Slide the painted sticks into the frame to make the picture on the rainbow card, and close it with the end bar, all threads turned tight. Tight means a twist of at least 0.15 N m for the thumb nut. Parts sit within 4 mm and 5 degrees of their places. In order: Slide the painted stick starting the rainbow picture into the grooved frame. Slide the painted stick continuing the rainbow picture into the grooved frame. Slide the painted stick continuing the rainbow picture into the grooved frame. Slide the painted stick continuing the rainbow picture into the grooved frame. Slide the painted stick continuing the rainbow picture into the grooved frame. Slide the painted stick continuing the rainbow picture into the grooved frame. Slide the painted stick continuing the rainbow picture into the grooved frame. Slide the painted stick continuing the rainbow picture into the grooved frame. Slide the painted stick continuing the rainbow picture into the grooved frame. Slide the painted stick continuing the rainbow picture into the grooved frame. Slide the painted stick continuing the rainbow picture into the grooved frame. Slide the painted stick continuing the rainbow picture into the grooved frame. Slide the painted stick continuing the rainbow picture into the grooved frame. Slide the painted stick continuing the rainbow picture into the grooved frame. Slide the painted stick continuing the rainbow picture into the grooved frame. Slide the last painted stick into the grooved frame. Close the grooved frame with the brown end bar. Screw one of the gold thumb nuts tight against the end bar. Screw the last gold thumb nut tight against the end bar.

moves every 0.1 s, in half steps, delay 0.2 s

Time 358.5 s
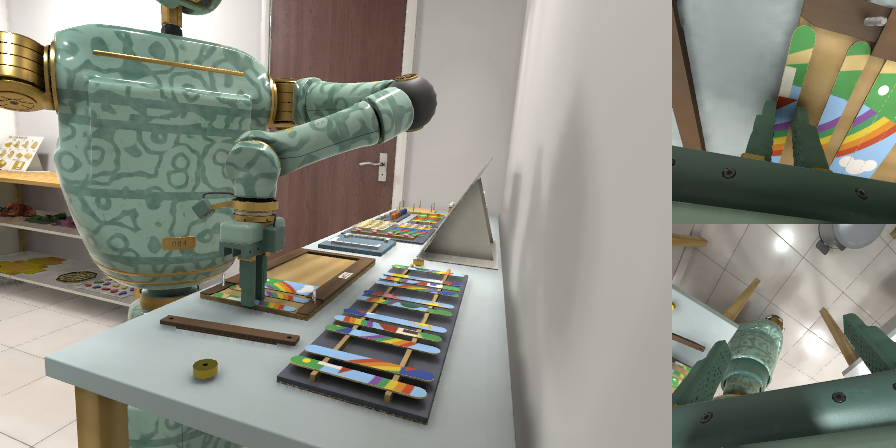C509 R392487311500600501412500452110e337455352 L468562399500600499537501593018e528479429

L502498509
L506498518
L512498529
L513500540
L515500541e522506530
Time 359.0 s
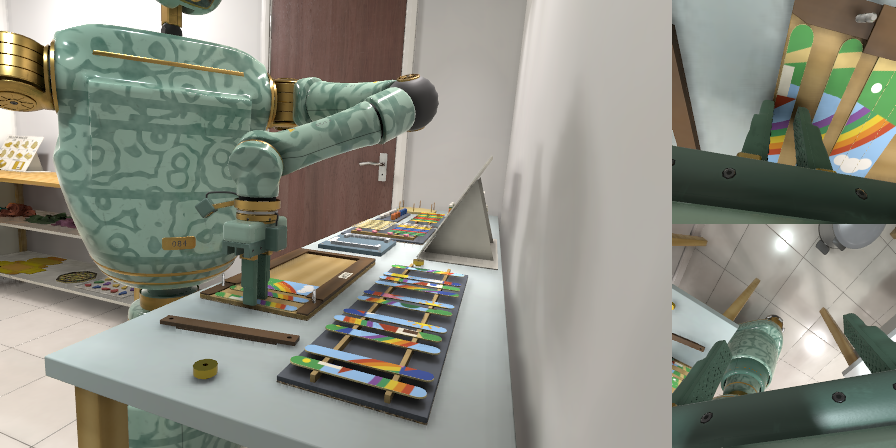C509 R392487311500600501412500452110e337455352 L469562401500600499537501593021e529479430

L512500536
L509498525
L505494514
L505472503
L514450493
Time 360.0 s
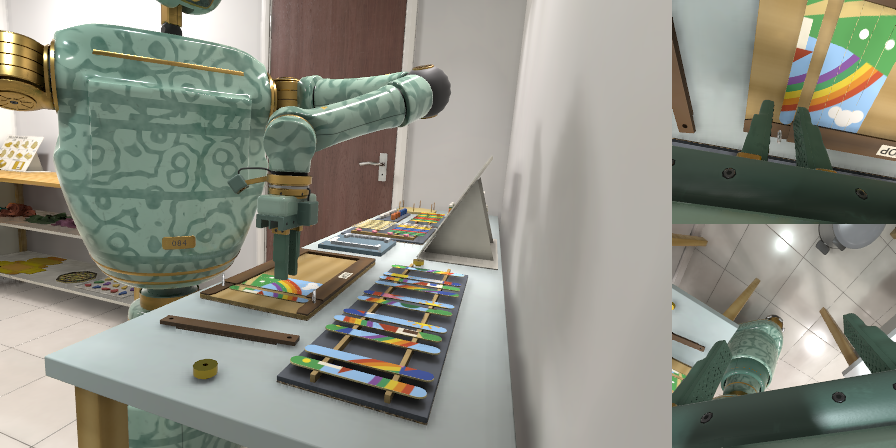C509 R392487311500600501412500452110e337455352 L483552402500600499538501593021e537472441

L598498424
L583500437500502500500
L565500450
L550498460
L540498468
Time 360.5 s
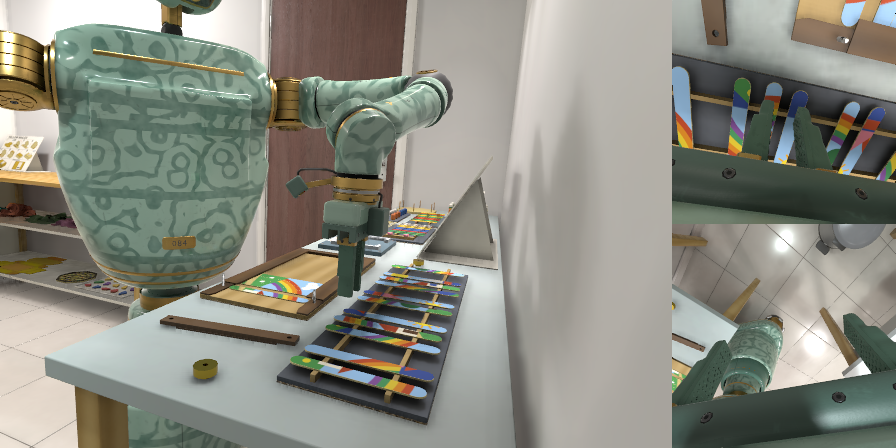C509 R392487311500600501412500452110e337455352 L509551382499600500539500592021e539474444

L523500483
hold
L500498500
hold
hold
hold
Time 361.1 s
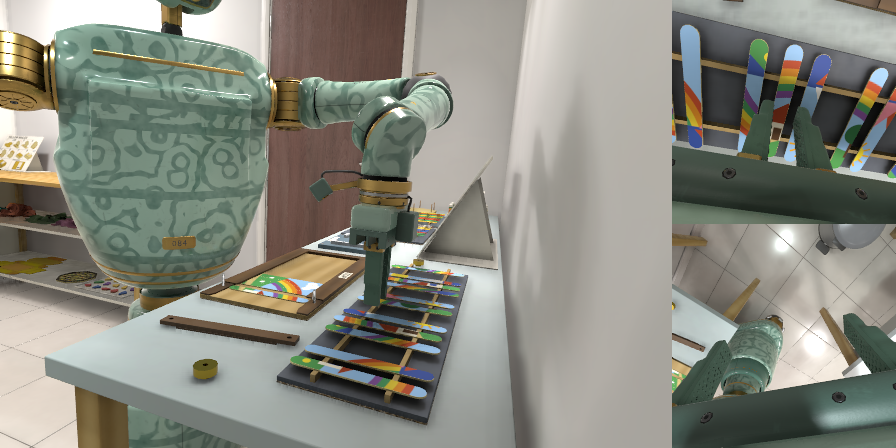C509 R392487311500600501412500452110e337455352 L514551378500600500539500592021e538475443

L509512496500500498500
L518524492
L518532492
L514530495
L507528497
L502524499
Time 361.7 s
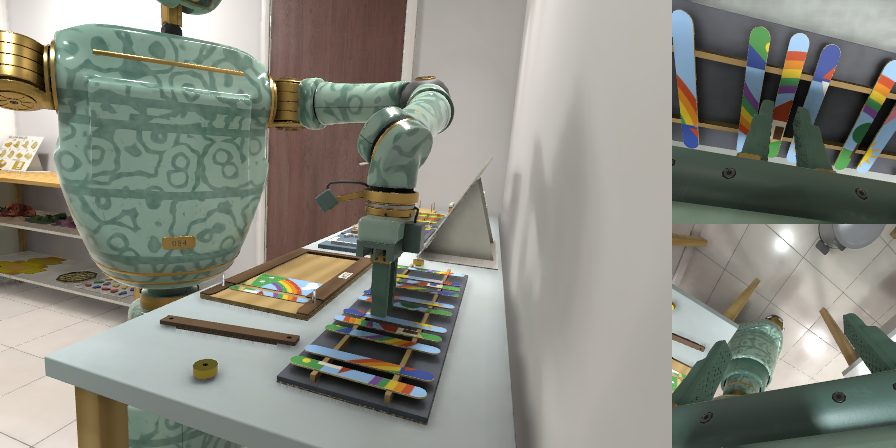C509 R392487311500600501412500452110e337455352 L517556376500600501539499592021e538478441

L500514500
hold
hold
hold
L500498502498500500493
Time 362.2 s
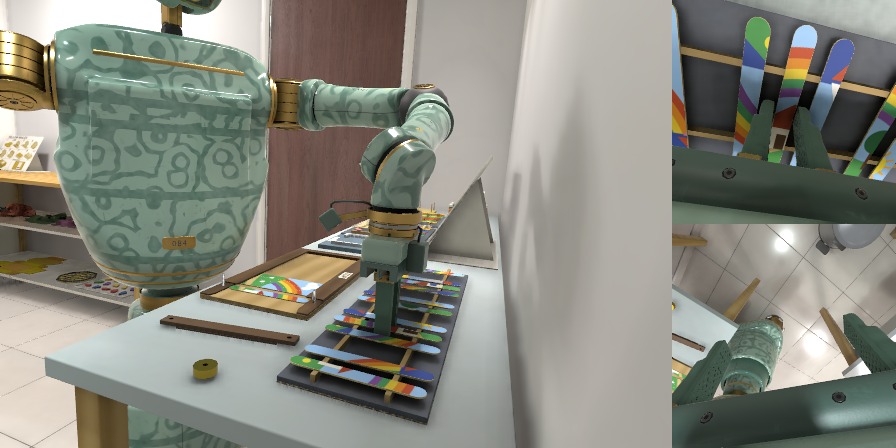C509 R392487311500600501412500452110e337455352 L518560376501600501539499592021e537480441

hold
hold
hold
L498484501500516500495
L493458503500542500500
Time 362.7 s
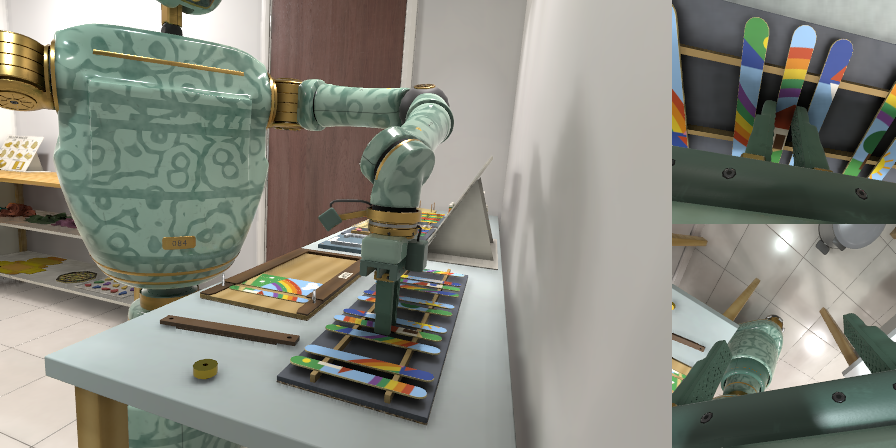C509 R392487311500600501412500452110e337455352 L518560376501600500539500592017e537480441

L482446508500570500500
L463452518502592500500
L447468526502606500500
L435484530500612500500
L433496533500612500500
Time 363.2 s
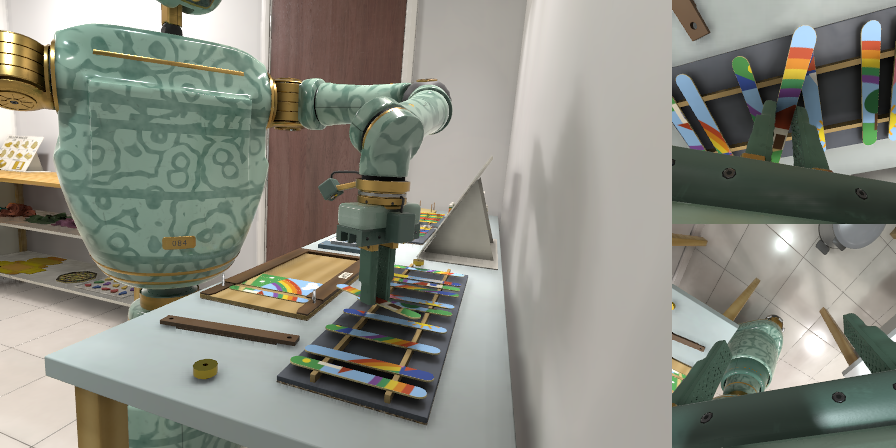C509 R392487311500600501412500452110e337455352 L511550379501600500587500549017e539477444

L433498532500610500500
L433500532500612500500
L433500532500612500500
L433500533500612500500
L433500533500610498500
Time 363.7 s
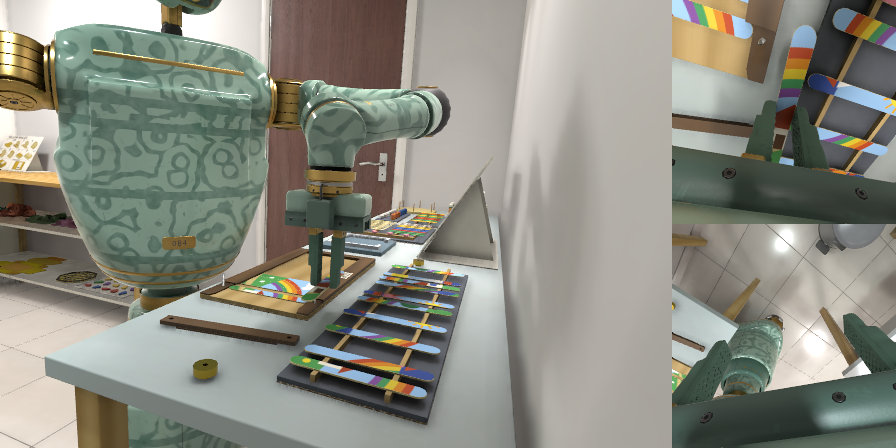C509 R392487311500600501412500452110e337455352 L495549386501600499592499460017e539481443

L433502532500610498500
L433502532500610500500
L435510530502612500500
L440520529500612500500
L451534524500588500500
